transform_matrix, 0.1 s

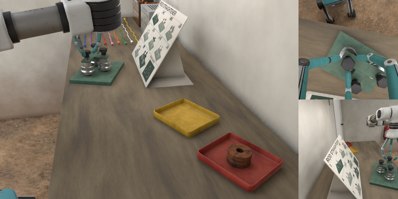R 524 23 115, 0 0 -100, 71 71 0, 44, tips 0 -28 200, 24 14 200, -24 14 199. Base. Camera 72 -1002 465, 53 71 -46, 80 -60 0
matrix: -0.709 0.705 0.002 0.524 0.705 0.709 0.001 0.023 -0.001 0.002 -1.000 0.115; gripper: 0.044; thumb: 0.000 -0.028 0.200; index: 0.024 0.014 0.200; middle: -0.024 0.014 0.199
base: 0.000 0.000 0.000

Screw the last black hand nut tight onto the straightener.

matrix: -0.837 0.547 0.000 0.523 0.547 0.837 0.002 0.023 0.001 0.002 -1.000 0.115; gripper: 0.033; thumb: 0.000 -0.023 0.200; index: 0.019 0.011 0.200; middle: -0.020 0.011 0.199
